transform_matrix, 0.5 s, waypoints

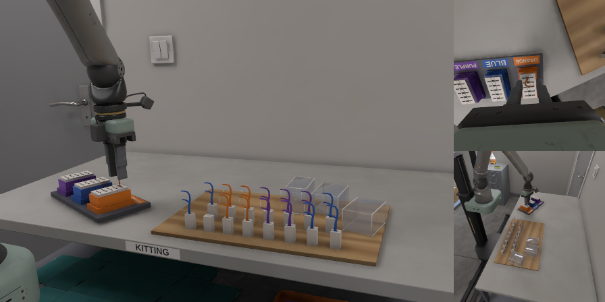R 442 -6 89, -1 -2 -100, -41 -91 2, 29. Base. Camera -343 -639 359, 88 41 -23, 41 -91 -5
matrix: 0.911 -0.412 -0.007 0.442 -0.412 -0.911 -0.018 -0.006 0.001 0.019 -1.000 0.089; gripper: 0.029
base: 0.000 0.000 0.000

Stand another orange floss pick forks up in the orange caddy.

matrix: 0.778 -0.629 -0.011 0.442 -0.629 -0.778 -0.007 -0.023 -0.004 0.012 -1.000 0.138
